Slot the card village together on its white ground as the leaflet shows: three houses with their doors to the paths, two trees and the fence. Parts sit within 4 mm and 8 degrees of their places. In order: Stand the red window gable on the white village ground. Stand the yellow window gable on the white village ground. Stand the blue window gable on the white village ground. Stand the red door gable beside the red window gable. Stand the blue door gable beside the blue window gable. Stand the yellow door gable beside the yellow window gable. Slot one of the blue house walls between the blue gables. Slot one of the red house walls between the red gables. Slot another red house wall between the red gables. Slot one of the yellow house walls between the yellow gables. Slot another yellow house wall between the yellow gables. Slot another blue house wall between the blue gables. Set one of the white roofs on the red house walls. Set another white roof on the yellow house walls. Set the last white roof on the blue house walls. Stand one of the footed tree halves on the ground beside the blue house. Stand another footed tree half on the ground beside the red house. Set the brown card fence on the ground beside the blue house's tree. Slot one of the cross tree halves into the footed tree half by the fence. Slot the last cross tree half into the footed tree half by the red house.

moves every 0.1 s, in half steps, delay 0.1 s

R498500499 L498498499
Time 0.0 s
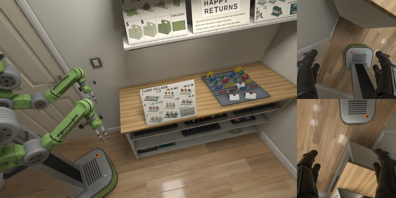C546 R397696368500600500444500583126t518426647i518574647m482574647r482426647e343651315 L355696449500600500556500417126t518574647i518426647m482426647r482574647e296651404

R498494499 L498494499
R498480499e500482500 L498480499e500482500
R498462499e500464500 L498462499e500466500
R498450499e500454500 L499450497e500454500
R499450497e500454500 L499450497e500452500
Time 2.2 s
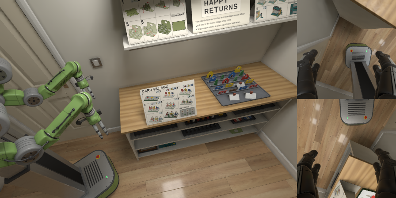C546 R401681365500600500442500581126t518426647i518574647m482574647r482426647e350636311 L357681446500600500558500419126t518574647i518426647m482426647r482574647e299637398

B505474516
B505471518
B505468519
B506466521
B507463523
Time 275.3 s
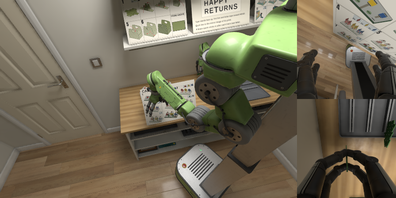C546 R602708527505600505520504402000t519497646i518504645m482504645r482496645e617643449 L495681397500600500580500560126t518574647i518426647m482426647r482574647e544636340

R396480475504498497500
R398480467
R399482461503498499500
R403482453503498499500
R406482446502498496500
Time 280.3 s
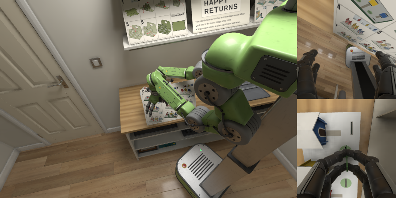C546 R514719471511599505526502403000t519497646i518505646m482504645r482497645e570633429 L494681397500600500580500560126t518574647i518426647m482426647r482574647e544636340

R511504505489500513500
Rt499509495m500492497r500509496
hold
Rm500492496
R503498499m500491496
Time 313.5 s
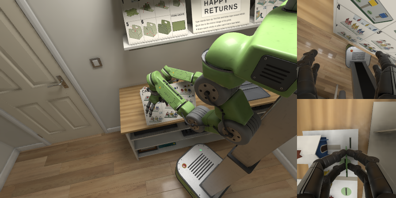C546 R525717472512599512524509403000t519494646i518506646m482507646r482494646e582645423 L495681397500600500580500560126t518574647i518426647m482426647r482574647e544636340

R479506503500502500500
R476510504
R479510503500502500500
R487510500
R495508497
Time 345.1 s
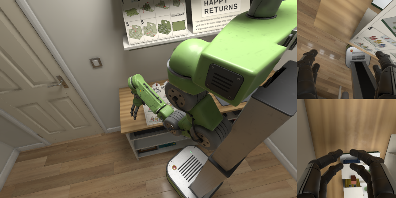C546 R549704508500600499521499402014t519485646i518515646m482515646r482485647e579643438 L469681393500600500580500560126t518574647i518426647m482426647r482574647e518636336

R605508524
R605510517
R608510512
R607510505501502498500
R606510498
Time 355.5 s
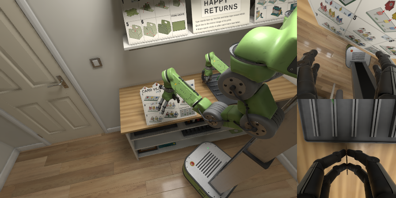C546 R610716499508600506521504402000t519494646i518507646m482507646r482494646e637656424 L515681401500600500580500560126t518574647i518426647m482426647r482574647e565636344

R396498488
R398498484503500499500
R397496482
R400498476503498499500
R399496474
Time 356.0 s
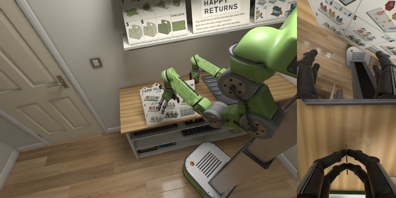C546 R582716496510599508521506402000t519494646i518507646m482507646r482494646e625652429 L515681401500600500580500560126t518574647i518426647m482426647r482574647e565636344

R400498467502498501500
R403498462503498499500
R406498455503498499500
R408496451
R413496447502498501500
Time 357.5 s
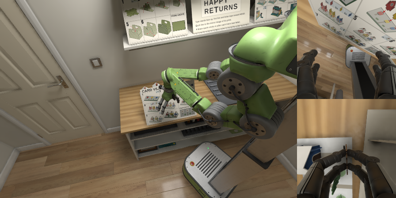C546 R532720469512599512524509403000t519494646i518507646m482507646r482494646e591636428 L515681401500600500580500560126t518574647i518426647m482426647r482574647e565636344

hold
hold
hold
R506498501
hold
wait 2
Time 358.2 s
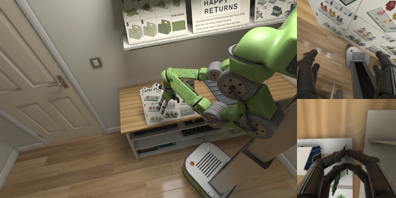C546 R532720469511599512524509403000t519494646i518507646m482507646r482494646e592637428 L515681401500600500580500560126t518574647i518426647m482426647r482574647e565636344

R511500505
R519502512498500499500
R524506514498502499500
R524510514
R521510511
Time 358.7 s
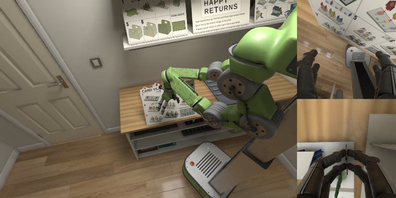C546 R535721471512599511523508403000t519494646i518507646m482507646r482494646e593637429 L515681401500600500580500560126t518574647i518426647m482426647r482574647e565636344

R514508507
R505508503
R499508497
R494504495
R495504493
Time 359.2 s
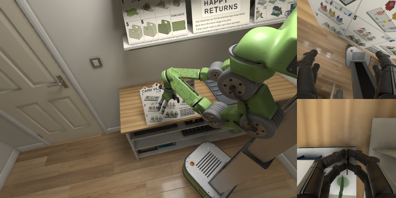C546 R537724473512599511523508403000t519494646i518507646m482507646r482494646e594638430 L515681401500600500580500560126t518574647i518426647m482426647r482574647e565636344

R495504493
R492504494
R493504492
R495502493
R495504493
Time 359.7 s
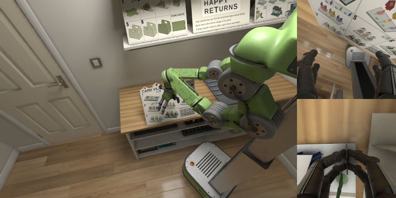C546 R535724472512599511523508403000t519494645i518507646m482507645r482494646e591635430 L515681401500600500580500560126t518574647i518426647m482426647r482574647e565636344

R496504494497500501500
R496498500493500505500
R501500503489500508500
R506502505487500513500
R508502506485500517500
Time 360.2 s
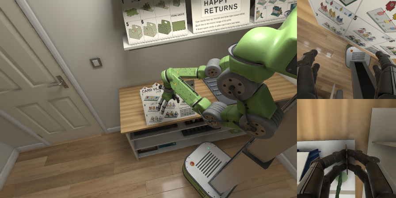C546 R533725471509599506523504403000t519494645i518507646m482507646r482494646e590633432 L515681401500600500580500560126t518574647i518426647m482426647r482574647e565636344

R506502505489500512500
hold
hold
hold
R503500499
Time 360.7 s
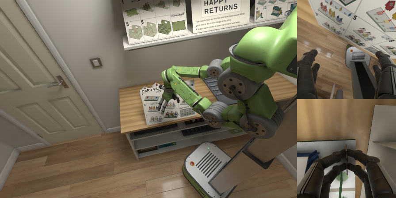C546 R534726472501600499522499403000t519494645i518507646m482507646r482494646e594636433 L515681401500600500580500560126t518574647i518426647m482426647r482574647e565636344

R505504498499500502500
R504506500
R504506500
hold
hold
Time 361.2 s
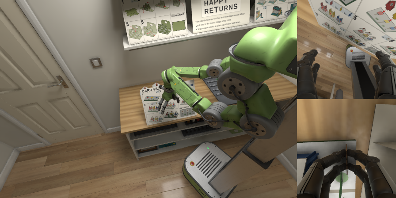C546 R534727472500600498522498403000t519494645i518507646m482507646r482494646e594636434 L515681401500600500580500560126t518574647i518426647m482426647r482574647e565636344

Rt500508496i500486493m500486493r500513493
Rt500503499i500495498m500495498r500505498
R503498499t500499500i500501500m500501500r500499500
Rt500499500i500501500m500501500r500499500
Rt500498500i500502500m500501500r500498500
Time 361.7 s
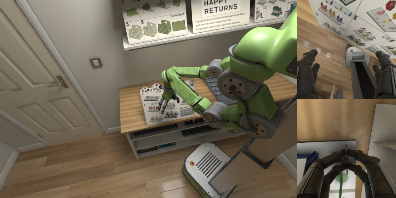C546 R534727472500600498522498403000t519493646i518508646m482508646r482493646e594636434 L515681401500600500580500560126t518574647i518426647m482426647r482574647e565636344

Rt500498500i500502500m500502500r500498500
Rt500495500i500505500m500505500r500494500
Rt500495500m500505500
Ri500504500r500495500
R504496497
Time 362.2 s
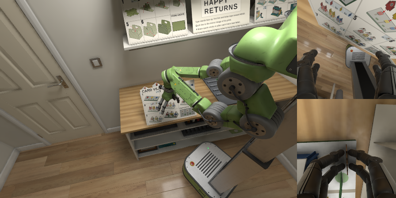C546 R534727472501600498522498403009t519487646i518513646m482513646r482488646e594636434 L515681401500600500580500560126t518574647i518426647m482426647r482574647e565636344

R504486497t500499501m500501501
R504472500
R506456501
R514448503
R528446507
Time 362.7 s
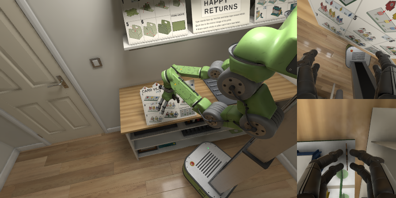C546 R534722472500600499522499403013t519485647i518515646m482515647r482485646e597639432 L515681401500600500580500560126t518574647i518426647m482426647r482574647e565636344

R541450512
R545458514
R539468511
R529476508
R521482506
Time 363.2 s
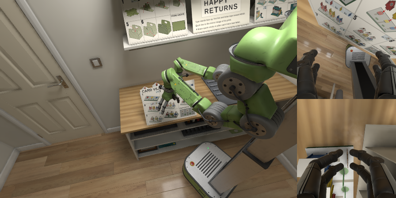C546 R543709475500600499522499403013t519485647i518515646m482515647r482485646e606644430 L515681401500600500580500560126t518574647i518426647m482426647r482574647e565636344

R512490504
hold
hold
hold
B500501500
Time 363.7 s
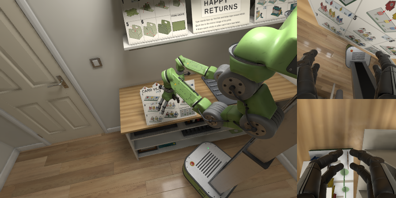C546 R546707476500600498522498403013t519485647i518515646m482515647r482485646e607645430 L515681401500600500580500560126t518574647i518426647m482426647r482574647e565636344

B504508500
B511522500
B517534500
B520540500
B518537500
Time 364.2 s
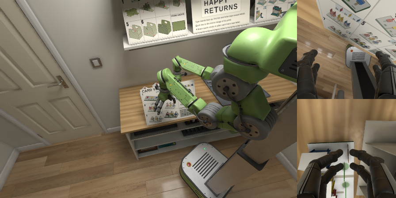C546 R536707474500600498522498403013t519485647i518515646m482515647r482485646e598644429 L505681399499600500580501560126t518574647i518426647m482426647r482574647e555636343

B513527500
B506512500
hold
hold
hold
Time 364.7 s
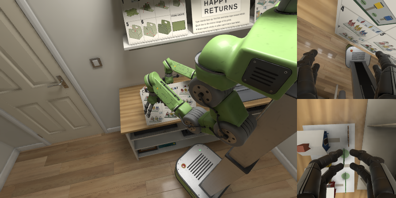C546 R524707472501600499523499403013t519485647i518515646m482515647r482485646e586645426 L493681397500600500580500560126t518574647i518426647m482426647r482574647e543636340

hold
hold
hold
hold
hold
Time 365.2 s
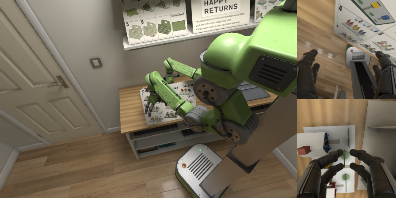C546 R523708472501600498522498403013t519485647i518515646m482515647r482485646e585644426 L493682397500600500580500560126t518574647i518426647m482426647r482574647e543636340

hold
R514486507
R517478515
R528484530
R543494544
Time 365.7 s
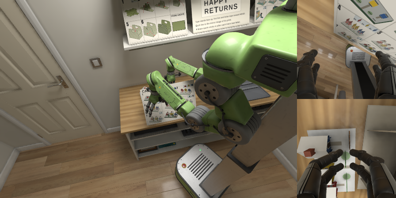C546 R527705474500600499522499403013t519485647i518515646m482515647r482485646e586644426 L494681397500600500580500560126t518574647i518426647m482426647r482574647e543636340

R560500555
R573502559500502500500 L503498499
R583502562
R587502559
R589504554
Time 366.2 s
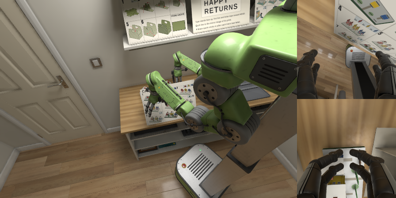C546 R545705490500600498522498402013t519485647i518515646m482515647r482485646e594645432 L494681397500600500580500560126t518574647i518426647m482426647r482574647e543636340

R591504550503502499500
R592504544
R594502541
R598502536500502500500
R600504533
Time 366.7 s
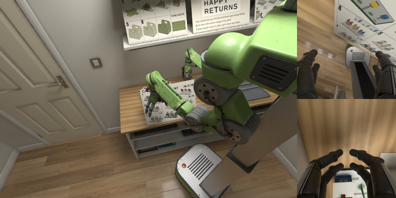C546 R570706503500600499521499402013t519485647i518515646m482515647r482485646e604647435 L494681397500600500580500560126t518574647i518426647m482426647r482574647e543636340

R600504528
R600504524503502499500
R601502522
R601504517501502498500
R603504514
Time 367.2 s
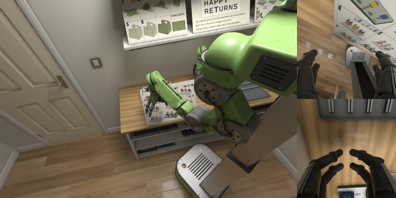C546 R597708511499600500519500402013t519485647i518515646m482515647r482485646e615648436 L494681397500600500580500560126t518574647i518426647m482426647r482574647e543636340

R604504512
R603502509501502498500
R604502508
R603504505
R599504503500502500500
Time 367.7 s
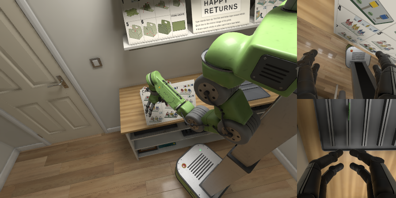C546 R625709514499600500518500402013t519485647i518515646m482515647r482485646e625648437 L494681397500600500580500560126t518574647i518426647m482426647r482574647e543636340

R591502501
R582500501
R567500500
R555500498
R539500497
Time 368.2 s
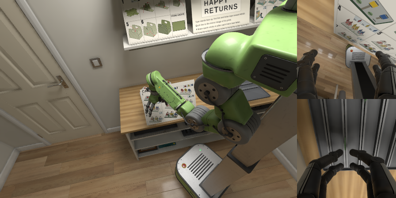C546 R648710515499600499517500401013t519485647i518515646m482515647r482485646e634647439 L494681397500600500580500560126t518574647i518426647m482426647r482574647e543636340

R528500498
R514498498
hold
hold
hold
hold
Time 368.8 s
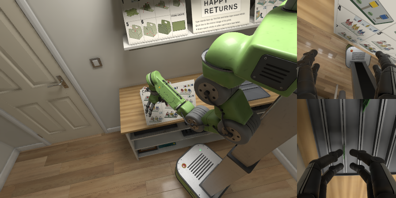C546 R653710515499600499517500401013t519485647i518515646m482515647r482485646e636646440 L494681397500600500580500560126t518574647i518426647m482426647r482574647e543636340

hold
R496498496
hold
R497496496
hold
R499498497
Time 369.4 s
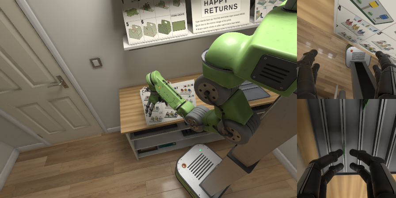C546 R652710515499600500517500401013t519485647i518515646m482515647r482485646e636646439 L494681397500600500580500560126t518574647i518426647m482426647r482574647e543636340

hold
R495504502
R486514506
R486530506503502499500
R492546503
R496550500
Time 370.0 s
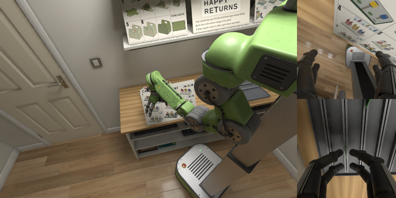C546 R650714516500600500517500401013t519485647i518515646m482515647r482485646e635647440 L494681397500600500580500560126t518574647i518426647m482426647r482574647e543636340

R498544499t500501500m500499500
R500534496t500506500i500496501m500494500r500504501
R500524496
R499514497t500506499i500495500m500494499r500504500
Rt500506500i500494500m500494500r500506500
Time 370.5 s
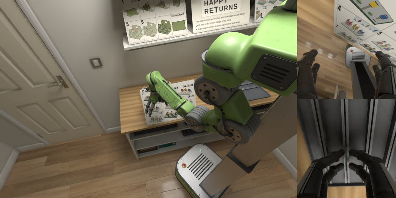C546 R650725516500600500516500401007t519490647i518512647m482511647r482488647e635648442 L494681397500600500580500560126t518574647i518426647m482426647r482574647e543636340

Ri500494500m500495500r500506500
Rt499500500i500499500m500496500r500506500
Rt500504498i500494497m500495498r500505498
Rt500510495i500486493m500488493r500511493
Rt500515492i500480489m500481489r500518489
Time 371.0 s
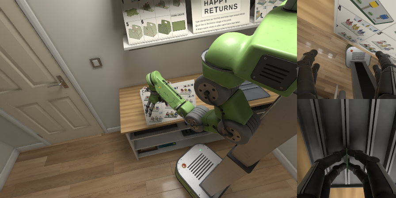C546 R650726516500600500516501401000t518493647i518509647m482506647r482493647e635648442 L494681397500600500580500560126t518574647i518426647m482426647r482574647e543636340

Ri500480490r500518490
Rm500482490
R502488496
R502472496
R488462494
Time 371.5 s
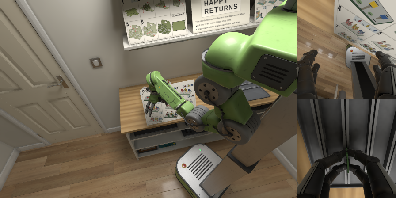C546 R650725516500600500516500401000t518495646i518508646m482505646r482494646e635648441 L494681397500600500580500560126t518574647i518426647m482426647r482574647e543636340

R466460487
R441464479498508499500
R420474473498522499500
R406482468500530500500
R401484466499534502500
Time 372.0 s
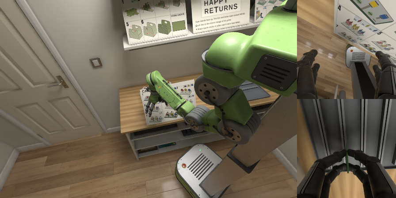C546 R638716513500600501509501400000t518495646i518508646m482505646r482494646e630650435 L494681397500600500580500560126t518574647i518426647m482426647r482574647e543636340

R401484466499536502500
R403484467499536502500
R403484467499536502500
R403484467499534502500
R402484468499534502500
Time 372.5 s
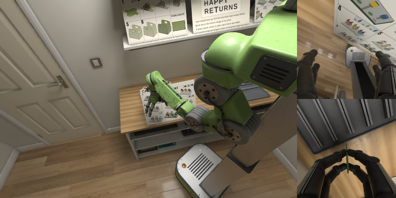C546 R612712504500600501476501403000t518495646i518508646m482505646r482494646e622653427 L494681397500600500580500560126t518574647i518426647m482426647r482574647e543636340

R402484468499536502500
R401482466499536502500
R403482467499534502500
R404482469500534500500
R403484467499536502500
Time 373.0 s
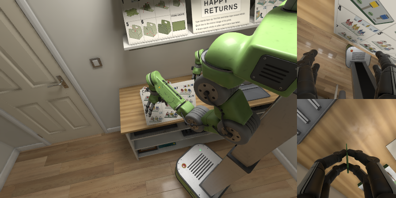C546 R585708495501600501446501416000t518495646i518508646m482505646r482494646e614654424 L494681397500600500580500560126t518574647i518426647m482426647r482574647e543636340

R403484467499536502500
R403482467499534502500
R403482467499534502500
R403484467499534502500
R404484467499536502500
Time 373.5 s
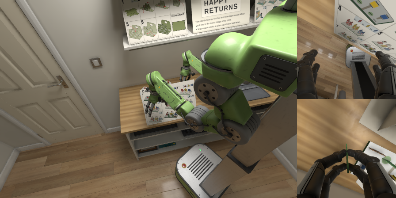C546 R558704487501600500421501438000t518495646i518508646m482505646r482494646e603652425 L494681397500600500580500560126t518574647i518426647m482426647r482574647e543636340

R404482467499536502500
R404482467501534503500
R406482468502534501500
R414484470499528502500
R423486475499520502500
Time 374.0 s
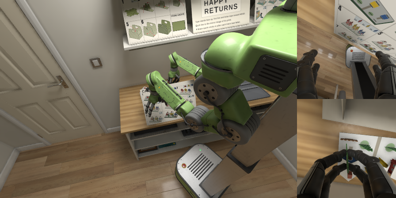C546 R531700478501600500406501467000t518495646i518508646m482505646r482494646e588646428 L494681397500600500580500560126t518574647i518426647m482426647r482574647e543636340

R438494480501512503500
R454504484501504503500
R474514489
R491516495
R501514498
